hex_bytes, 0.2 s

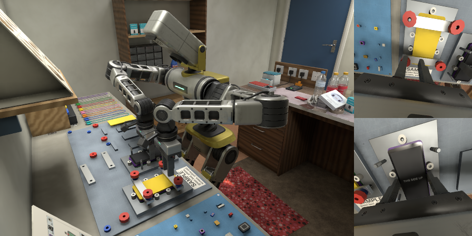R -139 521 803, 0 100 0, -51 0 86, 69. L -44 460 602, -1 100 -1, -44 0 90, 27. Base. Camera 1425, -1 42 91, 100 3 0

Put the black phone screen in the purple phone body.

7FD7EF8378008008006B5800800800800800800C0A800800800
